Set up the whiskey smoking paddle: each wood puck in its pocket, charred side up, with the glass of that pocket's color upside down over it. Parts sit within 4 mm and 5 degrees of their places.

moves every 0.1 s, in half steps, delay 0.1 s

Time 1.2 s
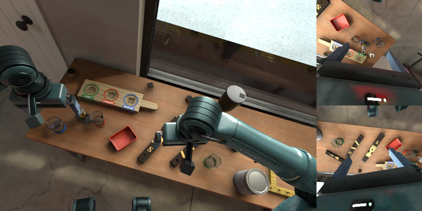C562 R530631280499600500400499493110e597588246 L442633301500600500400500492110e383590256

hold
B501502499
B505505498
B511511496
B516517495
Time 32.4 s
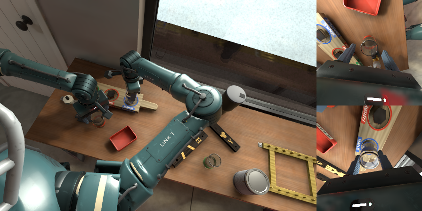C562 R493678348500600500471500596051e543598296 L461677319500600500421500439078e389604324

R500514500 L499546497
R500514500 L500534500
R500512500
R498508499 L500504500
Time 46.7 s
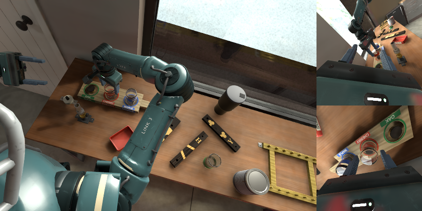C562 R470676353500600500416500555064e525594309 L418643345600500495497576435068e319655287

R566448457500506500500
R584472442498510499500e575482432
R590488438498510499500e582504426
R590496438500512500500e586526422
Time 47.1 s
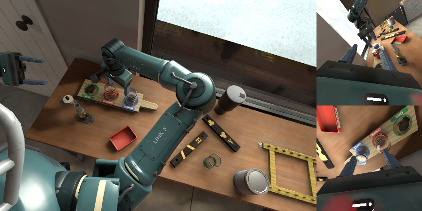C562 R485664343500600500419500559078e541589294 L418643344600500495497576435068e319655287

R592500437500514500500e586546415
R592502437498518499500e577552411
R592504437498520499500e567552405
R591502439498520499500e558556401
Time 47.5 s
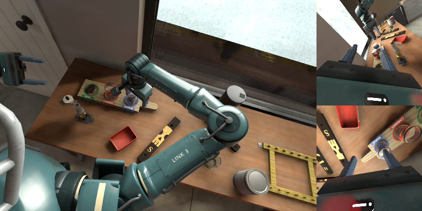C562 R502664332500600500425499566078e555596280 L418643344600500495497576435068e319655287

R590500437498522499500e549562397
R590502437499524497500
R592502437499524497500
R592502437498524499500
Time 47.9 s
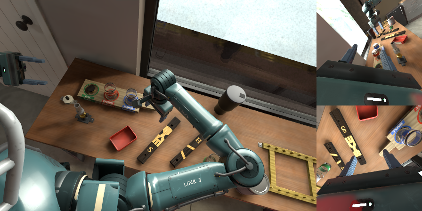C562 R521664320500600500437500577078e565609258 L418643345600500495497576436068e319654287

R592502437500524500500
R594502438500524500500
R594502438498522499500
R594500438498520499500
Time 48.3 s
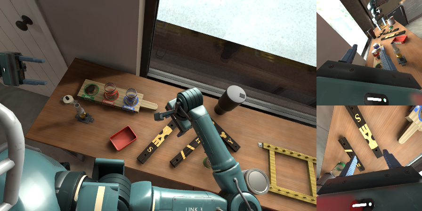C562 R540665307499600501451499587078e567624237 L418643344600500495497576435068e319655287

R592500437498518499500e481530429
R592502437499516497500e480506430
R595502436497514497500e481488433
R592502437498512499500e481476442
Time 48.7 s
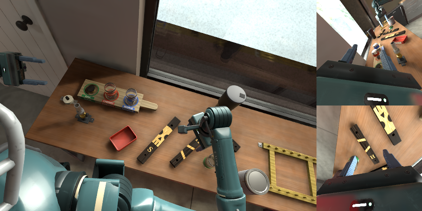C562 R559665294499600501462499593078e563631221 L418643344600500495497576435068e319655287

R586504441498510499500e484466452
R576510450499508497500e486462461
R561518459e488474471
R542526472500502500500
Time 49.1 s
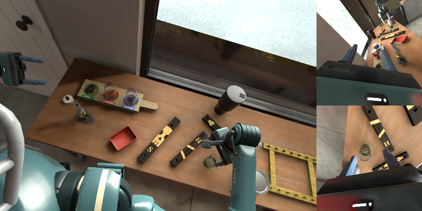C562 R577666282500600500470500595078e559625210 L418643344600500495497576436068e319654287

R521530487500502500500
R505524498
hold
hold
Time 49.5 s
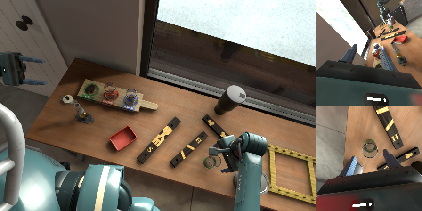C562 R583672279500600500471500596078e558623208 L418643344600500495497576435068e319655287

hold
hold
hold
R497518501 L507500499500500500508
R497538503 L513500499
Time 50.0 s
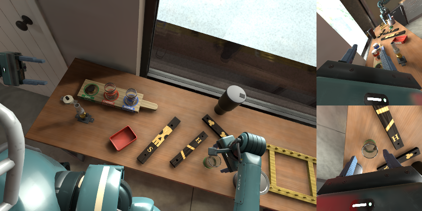C562 R583672279500600500471500596078e558623208 L418643344600500495497576435069e319655287

R497552501 L516500498
R499554502 L513500499
R499544502e500506500 L509500499
R500532500500500500473
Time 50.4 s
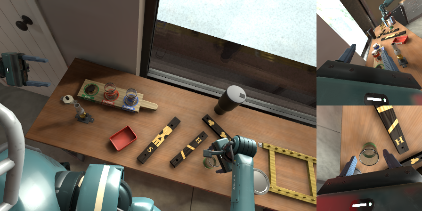C562 R583683279500600500471500596078e558623208 L421643344600500495497576436076e320655289

R500518500
R500508500
hold
hold
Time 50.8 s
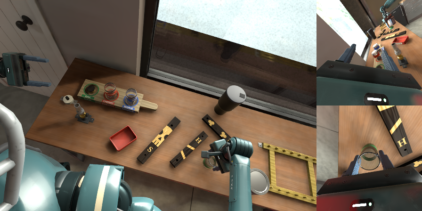C562 R583686279500600499471500596054e559624208 L421643344600500495497576436076e320655289

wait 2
R500500500502500501497
R500498500
R500478500
R495454502
